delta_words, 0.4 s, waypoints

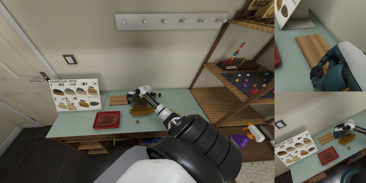R -76 673 533, -31 93 -18, -72 -10 69, 11, tips 15 27 124, 16 64 125, 6 43 67, -9 40 58, -21 41 53. Base. Camera 762, 0 72 70, 100 0 0

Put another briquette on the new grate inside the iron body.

R right 76 up 32 away 65 tipnear 1 cw 3 close 11t501513496i502488496m500501497r499501498l500501498
